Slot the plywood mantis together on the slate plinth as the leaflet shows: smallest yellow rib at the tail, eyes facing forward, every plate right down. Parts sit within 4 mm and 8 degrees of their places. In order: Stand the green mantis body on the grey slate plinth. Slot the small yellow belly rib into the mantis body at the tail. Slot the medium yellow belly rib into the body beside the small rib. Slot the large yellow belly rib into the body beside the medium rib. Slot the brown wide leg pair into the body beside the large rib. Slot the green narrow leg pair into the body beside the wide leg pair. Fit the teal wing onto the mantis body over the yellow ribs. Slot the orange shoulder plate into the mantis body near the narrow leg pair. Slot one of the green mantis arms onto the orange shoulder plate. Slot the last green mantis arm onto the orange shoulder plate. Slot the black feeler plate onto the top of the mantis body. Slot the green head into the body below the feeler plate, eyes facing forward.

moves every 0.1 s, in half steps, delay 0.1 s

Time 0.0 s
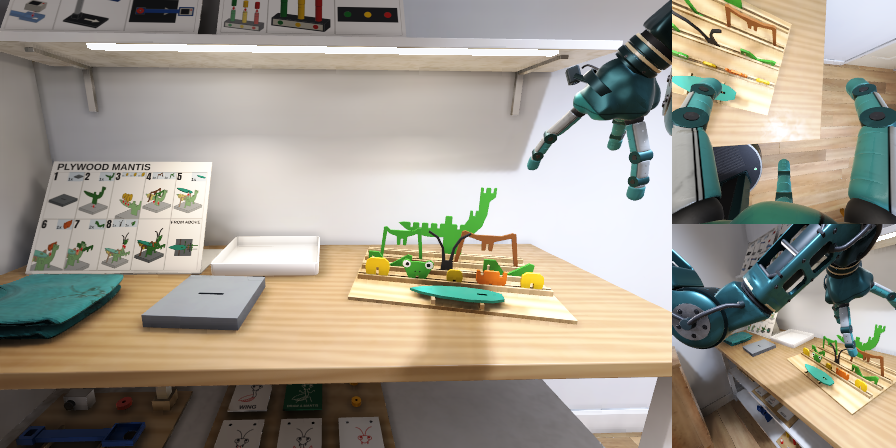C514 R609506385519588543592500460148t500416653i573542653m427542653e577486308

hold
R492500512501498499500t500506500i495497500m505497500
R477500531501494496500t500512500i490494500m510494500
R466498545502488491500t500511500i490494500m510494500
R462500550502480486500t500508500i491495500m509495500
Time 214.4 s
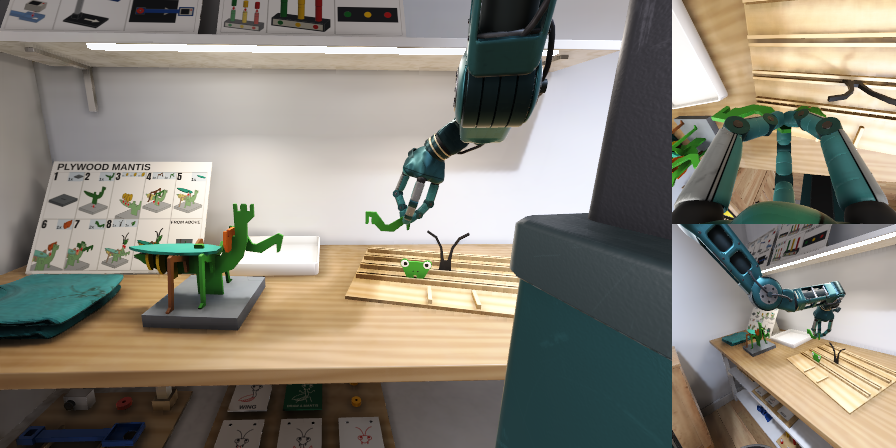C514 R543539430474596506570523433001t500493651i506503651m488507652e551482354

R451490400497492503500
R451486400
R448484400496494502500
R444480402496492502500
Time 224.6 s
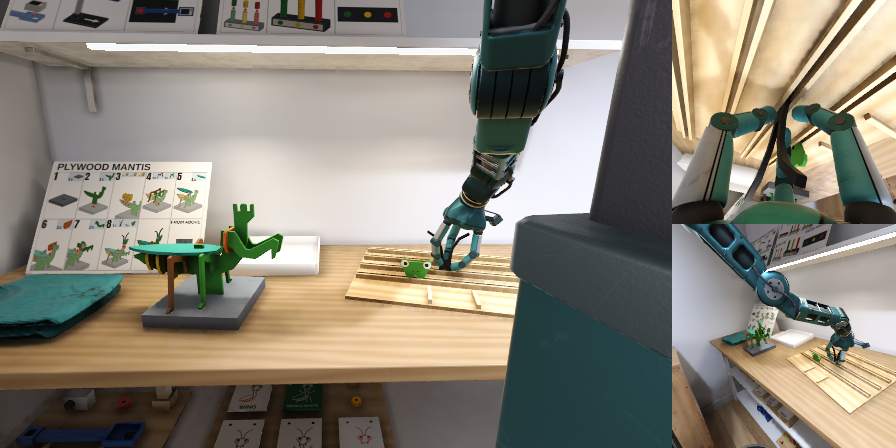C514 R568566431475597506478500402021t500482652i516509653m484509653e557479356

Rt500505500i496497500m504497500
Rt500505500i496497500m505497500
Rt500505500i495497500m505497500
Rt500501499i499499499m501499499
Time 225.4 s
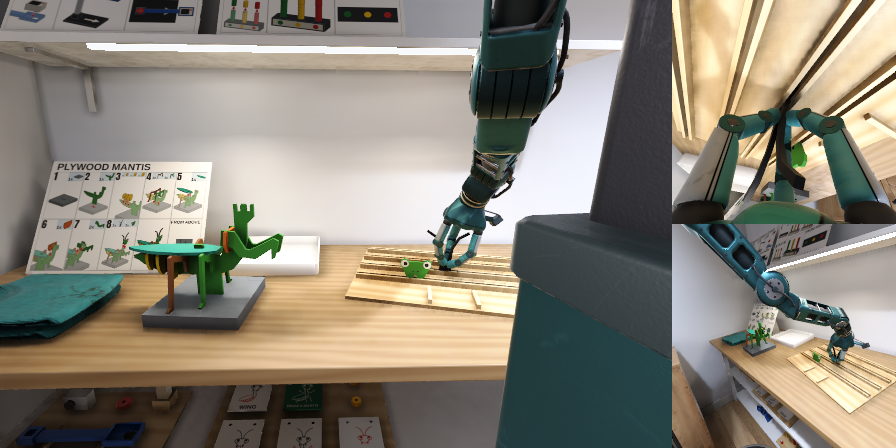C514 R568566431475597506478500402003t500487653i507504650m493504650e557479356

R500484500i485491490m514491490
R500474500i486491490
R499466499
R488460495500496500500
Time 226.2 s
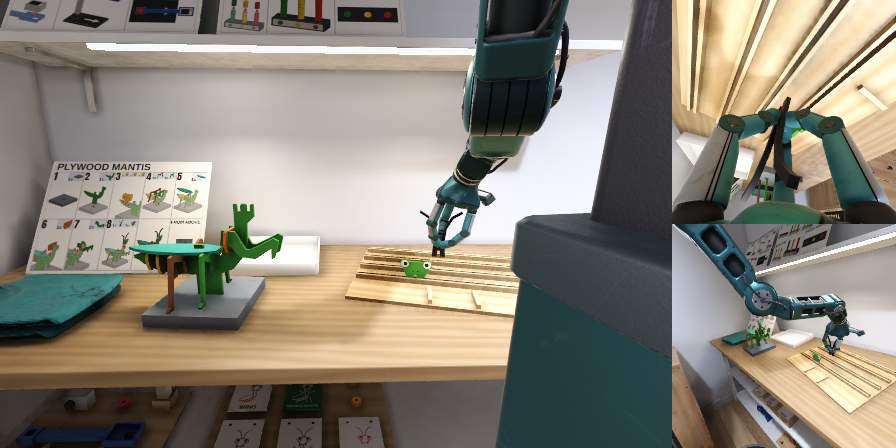C514 R561552428474596504487500401002t500487653i506504650m494504650e552484349

R403456481499464504500i487490491m513490491
R401460477499462504500i487490491m513490491
R406460476499462504500i487490491m513490491
R410462474497462503500t500519489i488490490m513490490
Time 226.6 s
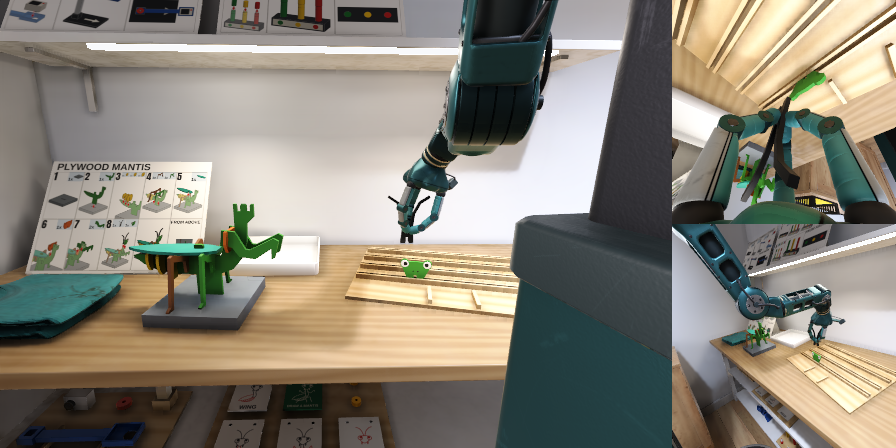C514 R541543424472596496512500401002t500487653i506504650m494504650e546487345

R414464472499462501500i488490490m512490490
R417466472500460503500i488490490m512490490
R418468471500460503500i488489491m512490491
R421468474499462501500i488489491m512489491
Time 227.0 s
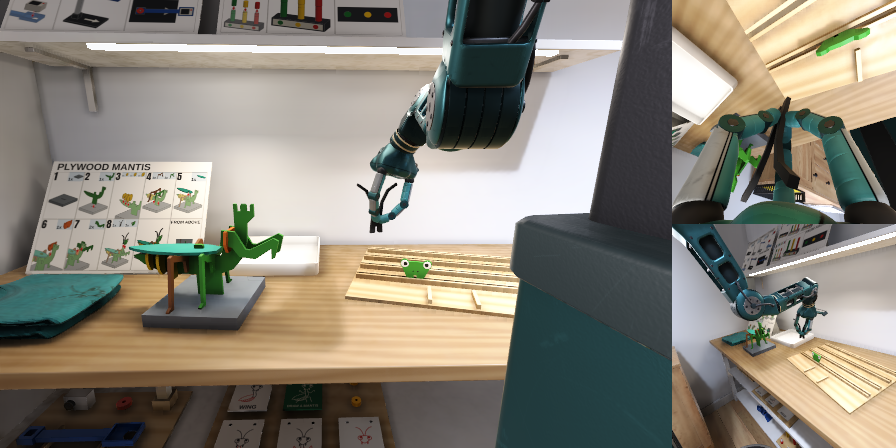C514 R523536418474596488539500408002t500487652i506504650m494504650e540488343

R424470476499462501500i488489491m512489491
R426470480500462503500i489489491m512489491
R426470480500462503500i489489491m512489491
R426470483501462501500i489489491m511489491
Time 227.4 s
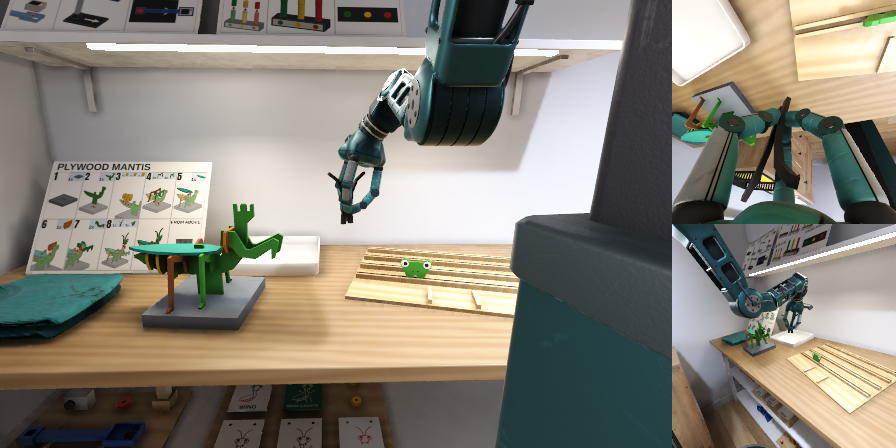C514 R508529413477596482563500422002t500487652i506504650m494504650e536487345

R426470483501462501500i489489491m511489491
R426470483501462501500i489488491m511489491
R424470485501462501500i489488491m511488491
R423470483501462501500i489488491m511488491
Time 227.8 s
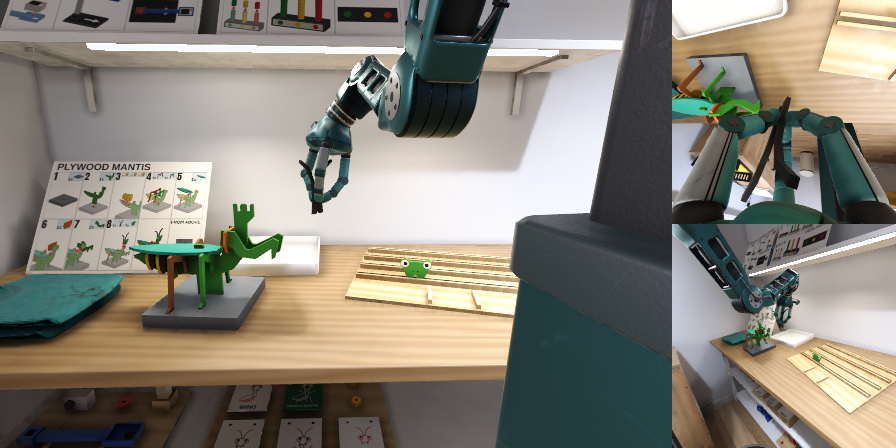C514 R492523410483596477582501442002t500487652i506504650m494504650e530485349

R423470481501462501500t500520488i490488491m511488491
R423470478503462503500i490488491m510488491
R421472474502462504500i490488491m510488491
R422474469502464504500i490488491m510488491
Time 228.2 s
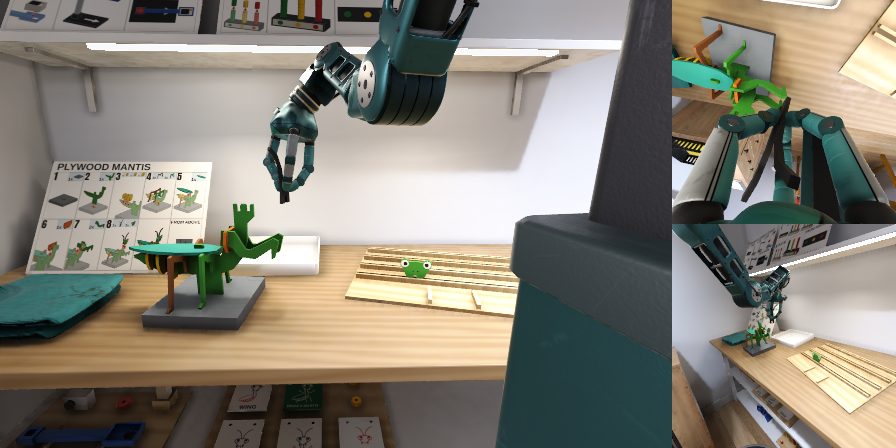C514 R476517406489596475594503467002t500487652i506504650m494504650e522481354

R428476466503466503500i490488492m510488492
R441484467501472501500i490488492m510488492
R455494469501480501500i491488492m510488492
R471502473500488503500i491488492m510488492
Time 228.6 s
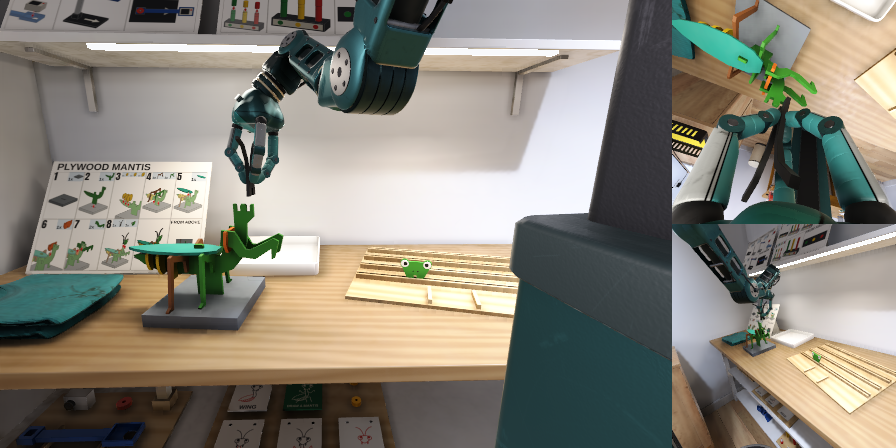C514 R462513399493596474599504489002t500487652i506504650m494504650e514478356

R484506479500492503500i491488492m509488492
R492506488i491488492m509488492
Ri491488492m509488492
Ri491488492m509488492
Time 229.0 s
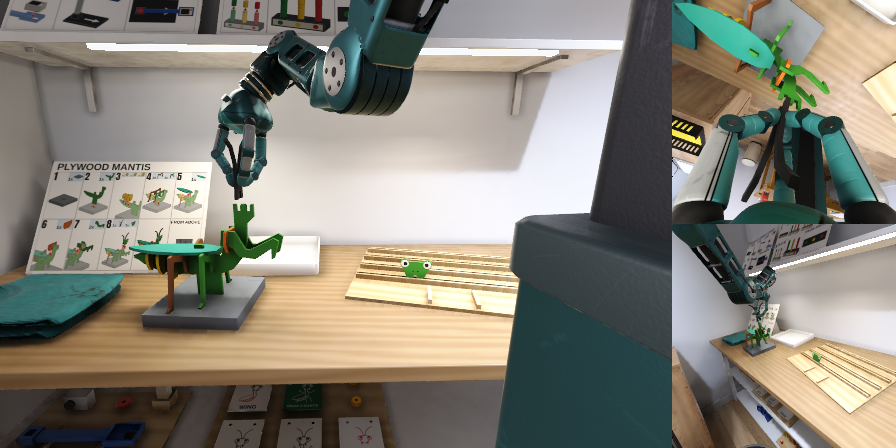C514 R459514395493596474600505494002t500487652i506504650m494504650e512478354

Ri491488492m509488492
Ri491488492m509488492
R501504499i492488492m509488492
R501506499499500499500i492488492m508488492
R500508500t500521488i492488493m508488493
R500508500500498497500i492488493m508488493
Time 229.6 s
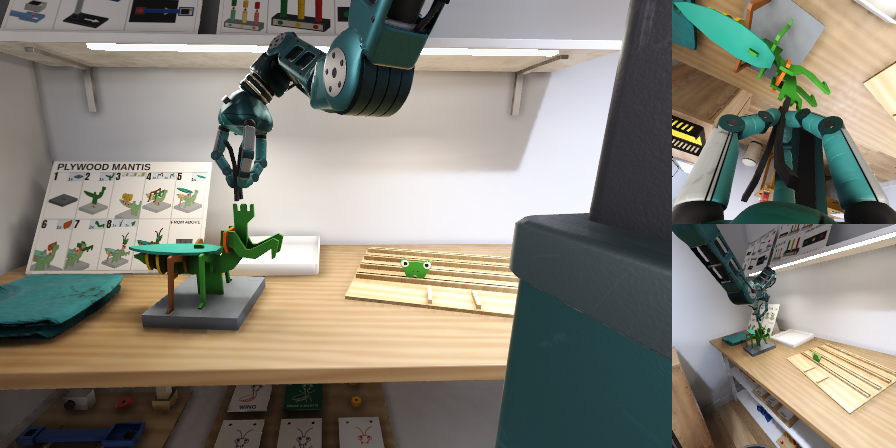C514 R459515395494596474600505494002t500487652i507504650m494504650e512478354

R500512500t500521487i492487493m508488493
R500514500i492487493m508488493
R500518500i492487493m508488493
R501518499i492487493m508488493
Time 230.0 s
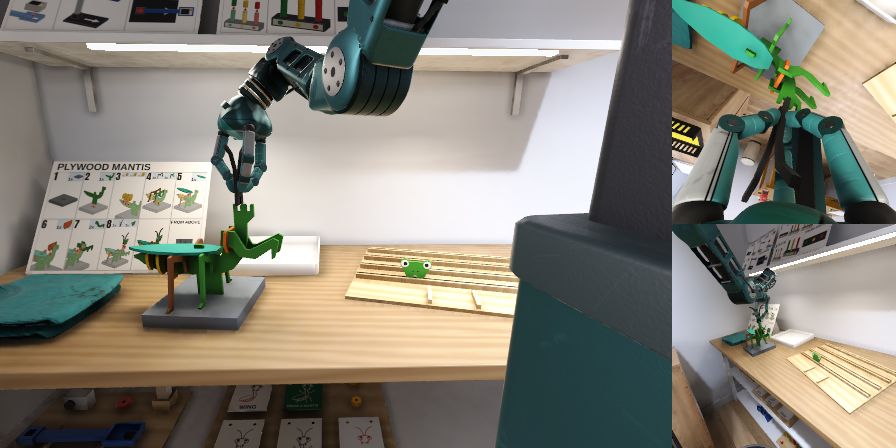C514 R459517395495596474600504494002t500487652i507504650m494504650e512478354

R501514499i493487493m507488493
R500510500i493487493m507488493
R499508501i493487493m507488493
R500508500i493487493m507488493
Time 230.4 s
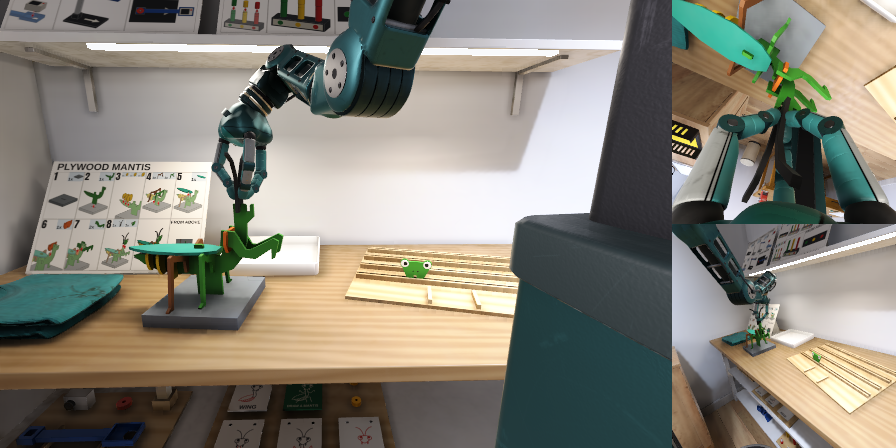C514 R459520395495596474600504494002t500487652i507504650m494504650e512479353

R500506500i493487493m507488493
R500506500i493487493m507488493
Ri493487493m507488493
Ri493487493m507487493
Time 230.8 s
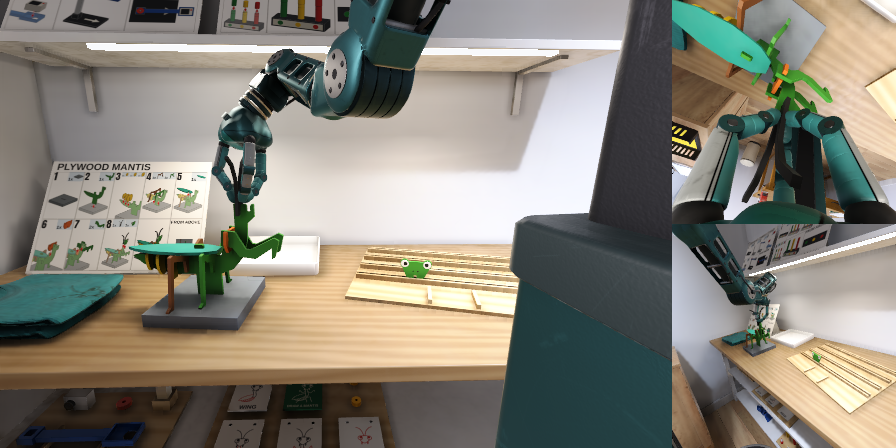C514 R459522395495596474600504494002t500487652i507504650m493504650e512479353

R500502500i494487493m506487493
Ri494487493m506487494
Rt500516491i495490495m506493496
Rt500506498i498497499m502497499
Rt500499500i501500500m499500500
Rt500499500i501501500
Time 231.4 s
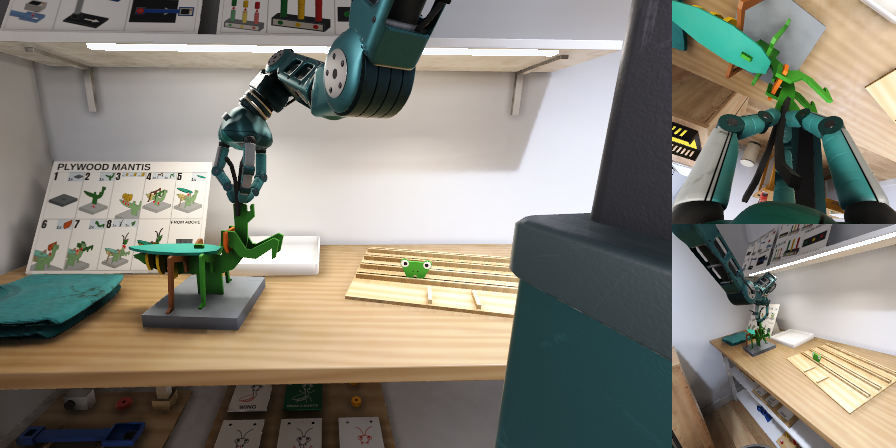C514 R459522395495596474600504494003t500487652i507504650m493504650e512479353

Rt500499499i502501500m498501500
Rt500499499i502501500m498501500
Rt500499499i503501500m498501500
hold
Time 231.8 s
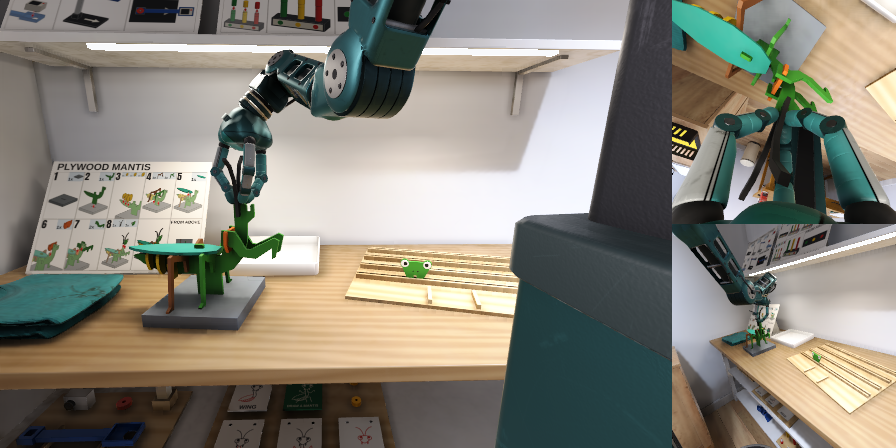C514 R459522395495596474600504494007t500483652i508505650m491505650e512479353

hold
Ri502501501m498501500
Ri503502501m496502501
Ri504502502m496502502
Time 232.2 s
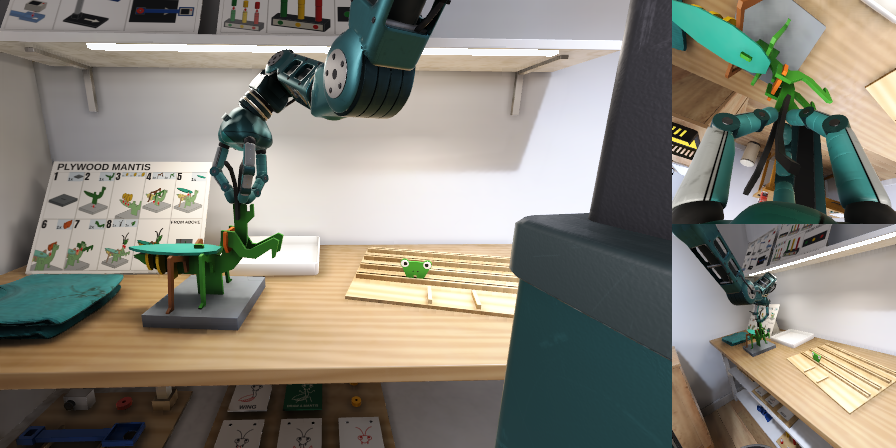C514 R459522395495596474600504494011t500483652i511506650m490506650e512479353

Rt500500501m497502502
Rt500497501i505503501m495503501
Rt500496500m495503500
Ri504502500
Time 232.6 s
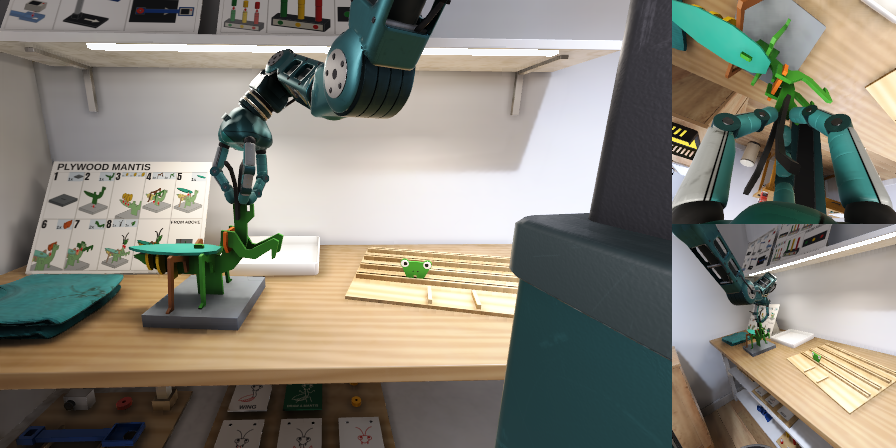C514 R459522395495596474600504494018t500482653i515508652m485508652e512479353

Rt500498500
R500498500
R500492500
R500484500
